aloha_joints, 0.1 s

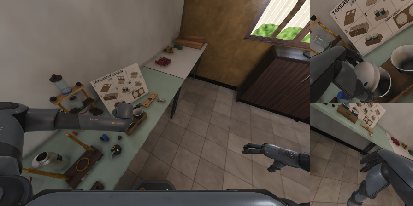R joints -40 30 45 124 85 -86 -60, 249 -493 977, 2 1 -100, 77 64 2, 92, tips 17 -7 124, 29 101 124, 6 101 124, -13 40 67. L joints 61 62 -95 120 32 -88 134, 510 211 941, 1 2 -100, -67 -74 -2, 78, tips 17 1 123, 28 -94 125, 6 -94 124, -14 -43 56. Torso joints 775. Base. Head 0 49. Camera 128 0 1528, 66 0 -75, 0 -100 0
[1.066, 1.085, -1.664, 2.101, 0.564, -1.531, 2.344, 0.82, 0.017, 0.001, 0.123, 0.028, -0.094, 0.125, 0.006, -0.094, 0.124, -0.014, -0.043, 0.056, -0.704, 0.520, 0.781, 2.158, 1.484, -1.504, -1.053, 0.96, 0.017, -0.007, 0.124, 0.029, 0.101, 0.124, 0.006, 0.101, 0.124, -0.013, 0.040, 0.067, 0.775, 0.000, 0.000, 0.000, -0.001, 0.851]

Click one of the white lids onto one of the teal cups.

[1.054, 1.028, -1.669, 2.054, 0.555, -1.535, 2.357, 0.66, 0.018, -0.009, 0.124, 0.029, -0.088, 0.125, 0.005, -0.090, 0.124, -0.013, -0.043, 0.056, -0.704, 0.521, 0.781, 2.158, 1.484, -1.504, -1.054, 0.96, 0.017, -0.008, 0.124, 0.029, 0.101, 0.124, 0.006, 0.101, 0.124, -0.013, 0.040, 0.066, 0.775, 0.000, 0.000, -0.001, -0.001, 0.851]
